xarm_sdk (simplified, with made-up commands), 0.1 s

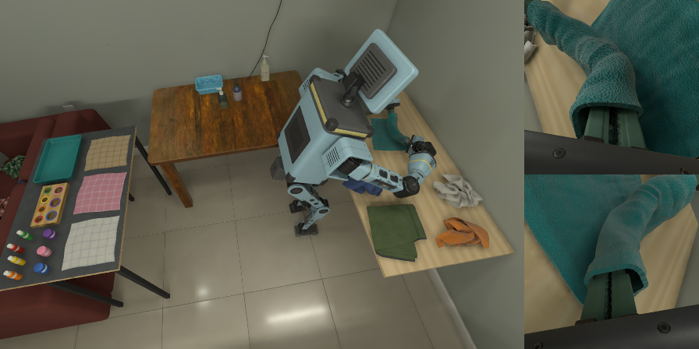R 564 30 885, 1 81 -59, 33 56 76, 3. L 560 227 882, 1 -80 -60, -35 56 -75, 6. Base. Camera -406 -939 2207, 5 55 -83, 99 -14 -4
right.set_servo_cartesian([564.1, 30.0, 884.8, 127.9, -15.3, 168.0])
right.set_gripper_position(25)
left.set_servo_cartesian([560.3, 226.8, 881.9, -129.0, -15.9, -166.8])
left.set_gripper_position(50)
base.move(0.0, 0.0, 0.0)

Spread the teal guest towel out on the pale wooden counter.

right.set_servo_cartesian([565.5, 29.9, 882.8, 127.9, -15.4, 167.9])
right.set_gripper_position(0)
left.set_servo_cartesian([561.7, 226.7, 879.9, -129.0, -15.9, -166.8])
left.set_gripper_position(53)
